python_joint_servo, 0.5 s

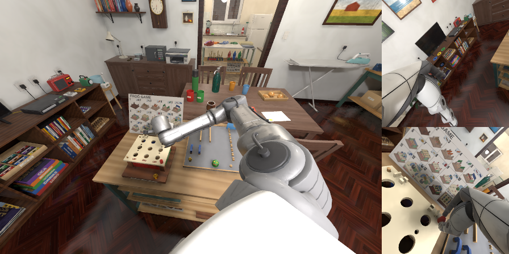R joints 51 59 -75 115 33 -93 112, 611 -320 131, -6 -6 -100, 75 -67 0, 7, tips 16 34 134, 17 67 136, 7 47 80, -11 43 71. L joints 119 129 -87 133 -86 84 -137, 353 419 492, -1 0 -100, -97 -26 1, 104, tips 9 10 133, 25 -112 135, 6 -113 135, -11 -113 131. Torso joints 794. Base. Head -42 42. Camera 116 -55 719, 55 -50 -67, -67 -74 0
right.servo_j([0.889, 1.037, -1.304, 2.007, 0.570, -1.618, 1.951])
right.gripper.move(0.007)
right.move_thumb(0.016, 0.034, 0.134)
right.move_index(0.017, 0.067, 0.136)
right.move_middle(0.007, 0.047, 0.080)
right.move_ring(-0.011, 0.043, 0.071)
left.servo_j([2.080, 2.246, -1.520, 2.314, -1.493, 1.472, -2.396])
left.gripper.move(0.104)
left.move_thumb(0.009, 0.010, 0.133)
left.move_index(0.025, -0.112, 0.135)
left.move_middle(0.006, -0.113, 0.135)
left.move_ring(-0.011, -0.113, 0.131)
torso.move(0.794)
base.move(0.000, 0.000, 0.000)
head.move(-0.733, 0.734)

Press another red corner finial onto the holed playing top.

right.gripper.move(0.000)
right.move_thumb(0.020, 0.070, 0.117)
right.move_index(0.024, 0.030, 0.117)
right.move_middle(0.007, 0.047, 0.077)
right.move_ring(-0.011, 0.043, 0.068)
